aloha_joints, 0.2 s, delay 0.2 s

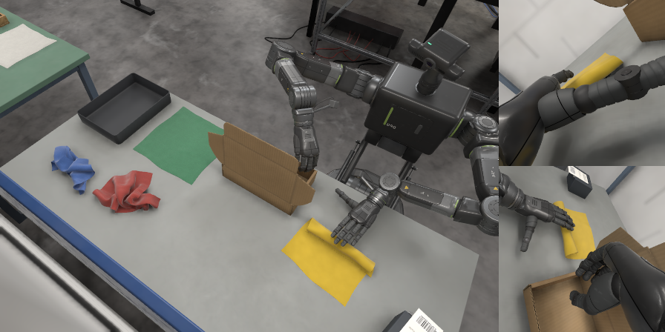R joints -47 118 77 107 109 -64 1, 494 -222 1004, 0 0 -100, 71 70 0, 25, tips 15 27 124, 21 67 125, 4 67 125, -13 67 121, -28 69 109. L joints 99 24 -106 115 13 -75 100, 554 -10 830, 47 -11 -87, -85 20 -48, 96, tips 122 -3 33, 25 -136 105, 4 -144 111, -16 -138 105, -38 -120 89. Torso joints 173. Base. Camera 1171 -32 1883, -51 -31 -80, -55 83 3
[1.724, 0.424, -1.856, 2.014, 0.221, -1.303, 1.738, 1.00, 0.122, -0.003, 0.033, 0.025, -0.136, 0.105, 0.004, -0.144, 0.111, -0.016, -0.138, 0.105, -0.038, -0.120, 0.089, -0.812, 2.066, 1.349, 1.868, 1.903, -1.122, 0.016, 0.26, 0.015, 0.027, 0.124, 0.021, 0.067, 0.125, 0.004, 0.067, 0.125, -0.013, 0.067, 0.121, -0.028, 0.069, 0.109, 0.173, 0.000, 0.000, 0.000]

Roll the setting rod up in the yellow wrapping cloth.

[1.691, 0.433, -1.874, 1.992, 0.170, -1.241, 1.732, 1.00, 0.122, 0.000, 0.032, 0.025, -0.136, 0.105, 0.004, -0.145, 0.110, -0.016, -0.138, 0.105, -0.038, -0.120, 0.089, -0.813, 2.066, 1.349, 1.868, 1.904, -1.122, 0.015, 0.27, 0.015, 0.026, 0.124, 0.021, 0.067, 0.126, 0.004, 0.068, 0.126, -0.013, 0.067, 0.121, -0.028, 0.070, 0.109, 0.173, 0.000, 0.000, 0.000]
